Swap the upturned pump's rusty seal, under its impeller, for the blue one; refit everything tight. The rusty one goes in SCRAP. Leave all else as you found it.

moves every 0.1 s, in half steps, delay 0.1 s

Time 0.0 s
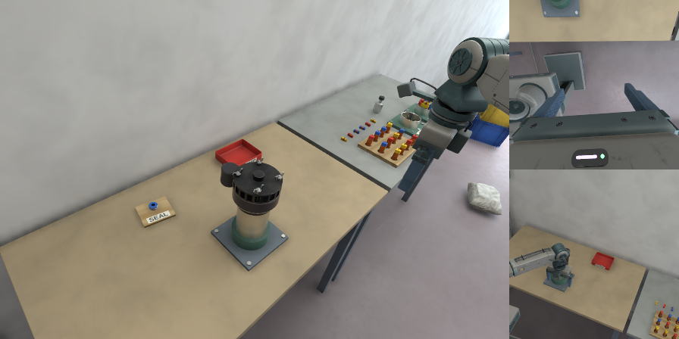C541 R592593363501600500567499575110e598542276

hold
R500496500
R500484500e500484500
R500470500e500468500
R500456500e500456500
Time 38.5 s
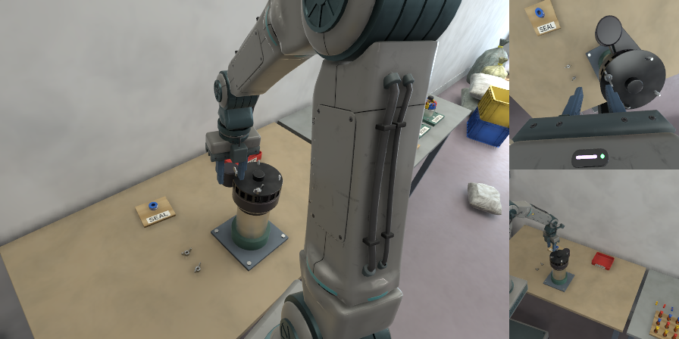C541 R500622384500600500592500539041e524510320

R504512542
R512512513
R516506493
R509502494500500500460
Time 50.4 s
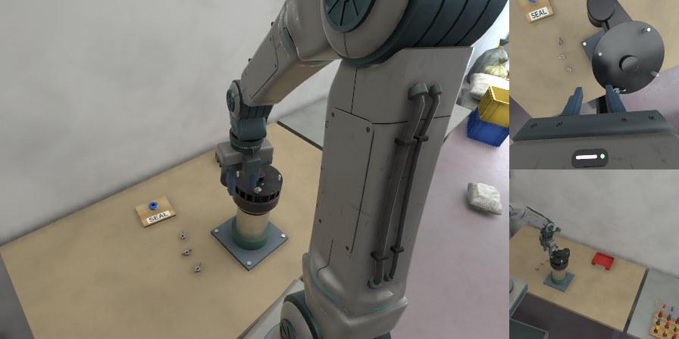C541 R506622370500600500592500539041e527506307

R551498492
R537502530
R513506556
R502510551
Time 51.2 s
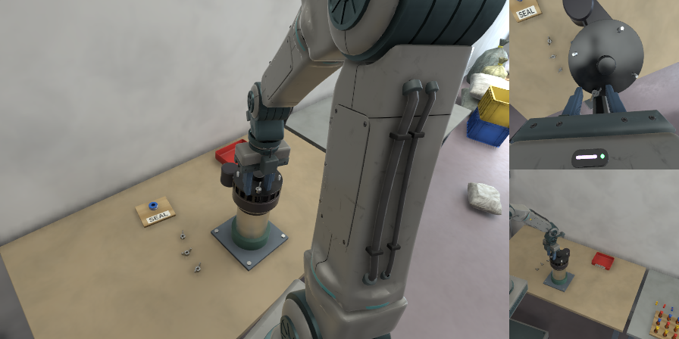C541 R515624376500600500592500539041e528507312

hold
R500498500500500500500
hold
R500500500
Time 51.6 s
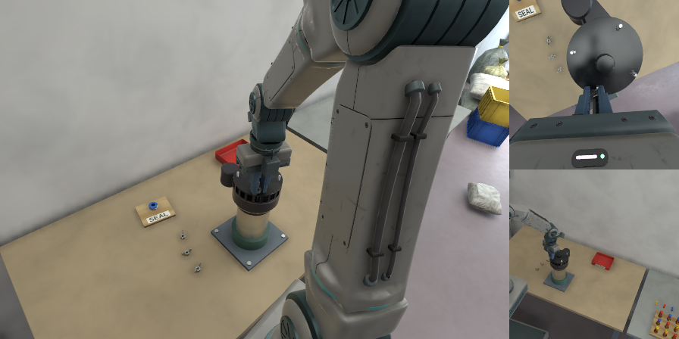C541 R515624376500600500592500539012e528507312

hold
R500498500500490500500
R500494500500470500500
R500492500500466500500
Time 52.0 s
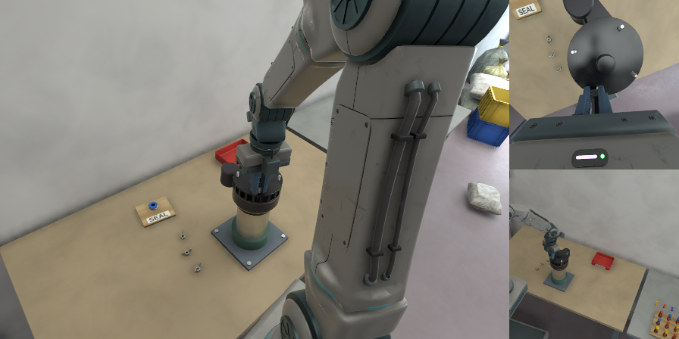C541 R515623376500600500586500550012e528507311

R500496500500480500500
hold
hold
hold
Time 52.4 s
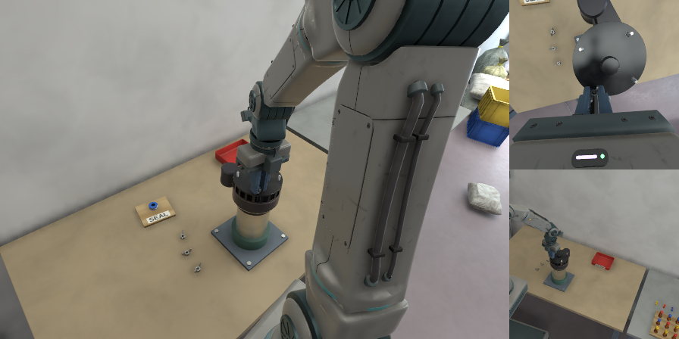C541 R515623376500600500584500555012e529507311

R500494500
R500486500
R500478500
R495474497
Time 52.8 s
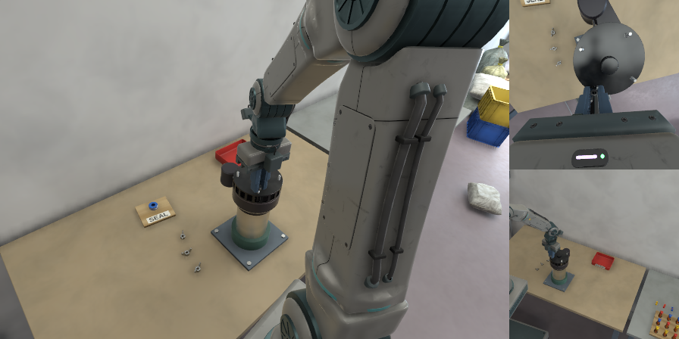C541 R515621376500600500584500554012e529506309

R468470487
R437472477
R409486467
R395504465
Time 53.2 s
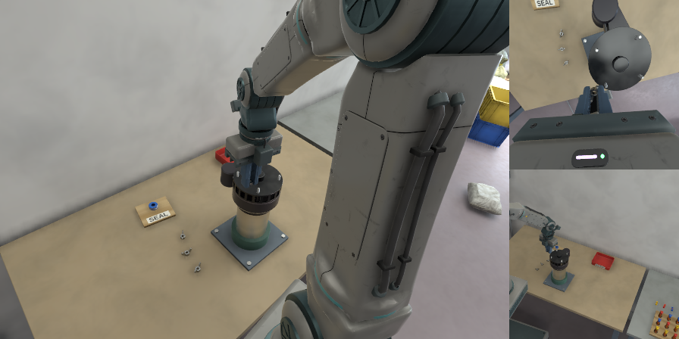C541 R504616372500600500584499554012e528505305

R391524464
R395538465
R403556466e463514543
R412570470
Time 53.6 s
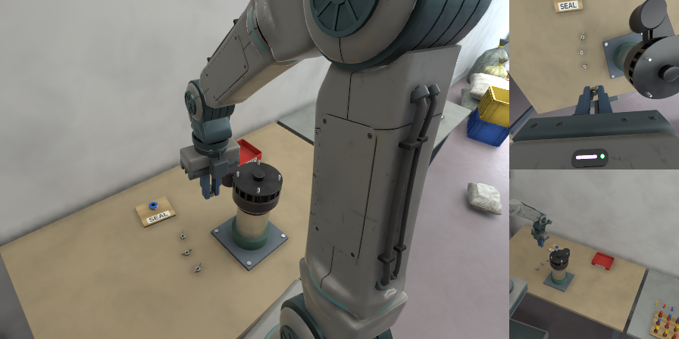C541 R482623365501600500584499554012e521507310

R426584475
R435594477
R447602481
R458608485
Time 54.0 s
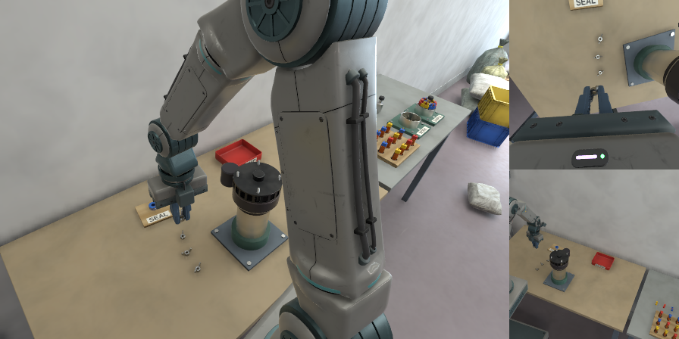C541 R469642360500600500584500554012e509514323

R467612489
R475614491
R483616494
R489616496
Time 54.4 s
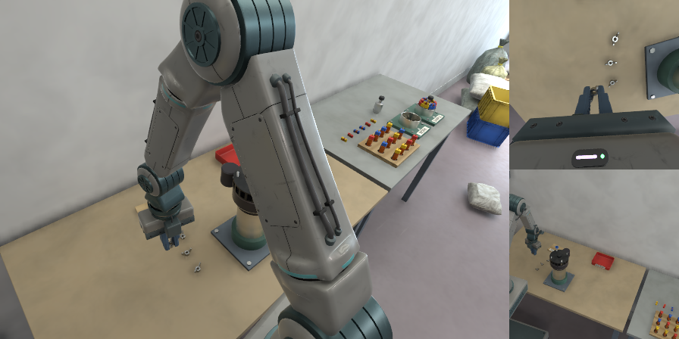C541 R463668359500600500584500554012e493527335

R492608498
R496594499
R498568500
R500542500
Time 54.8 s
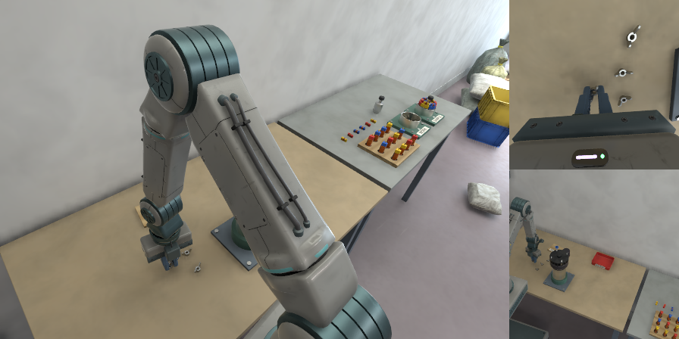C541 R462684358500600500584500555012e482541343

R502518500
hold
hold
R502504500500500498529
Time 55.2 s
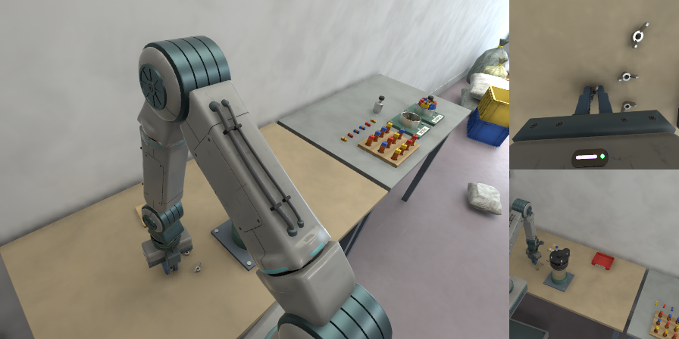C541 R462686358500600500584500555012e481543343

hold
R500502500500500500500
hold
R498492500
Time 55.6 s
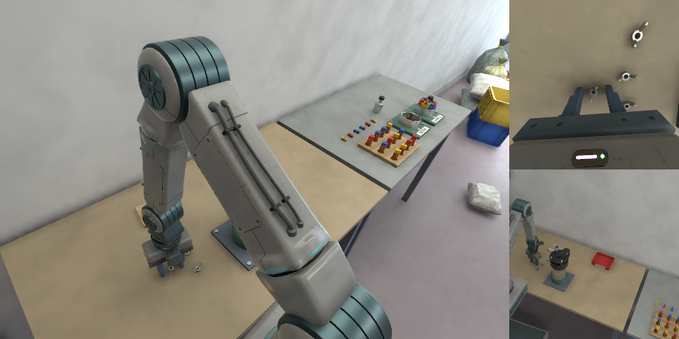C541 R462686358500600500584500554041e480543343

R498474500
R500446500
R502422500500496500500
R504404503500494500503
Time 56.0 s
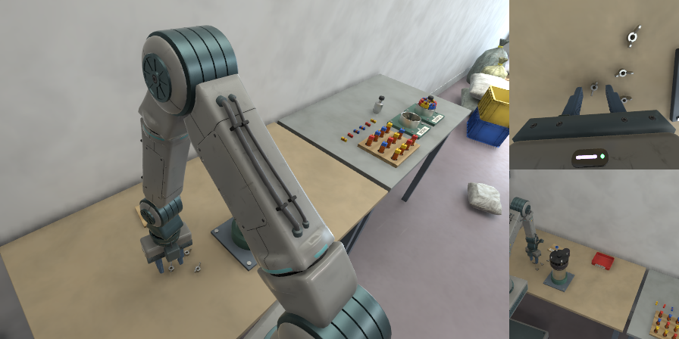C541 R462677358500600500583500555041e485535339

R507394504
R511388504500496500500
R516388509500494500500
R522390513498494500500e580442457
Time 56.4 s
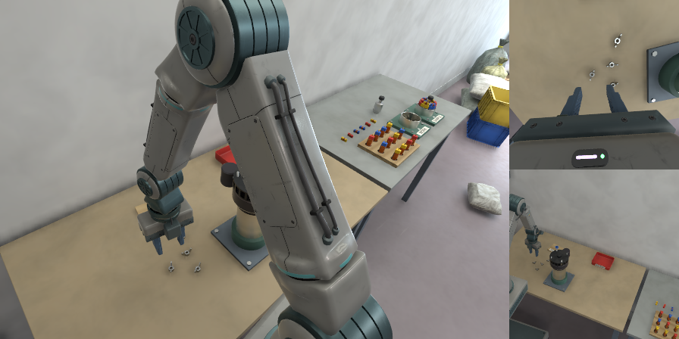C541 R464655359500600501581500558044e499521330

R527392516498494500500e579450455
R536394522500494500500
R543400527500494500500
R554410533500496500500
